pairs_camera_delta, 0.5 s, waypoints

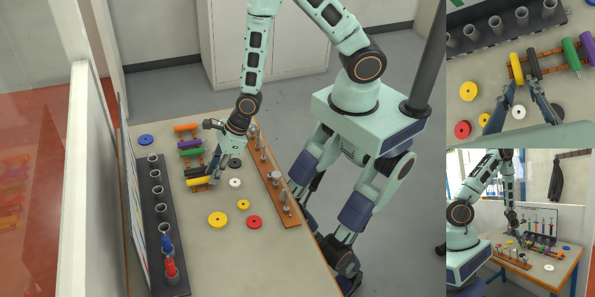R -34 79 1268, -38 75 55, -23 -65 73, 31. Base. Camera 946, -4 -74 -67

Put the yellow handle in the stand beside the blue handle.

position x=+1 y=+3 z=+3 rotation rx=-0.1 ry=+0.0 rz=+0.0 grip=-31 | base forward=+0 left=+0 turn_left=+0.0
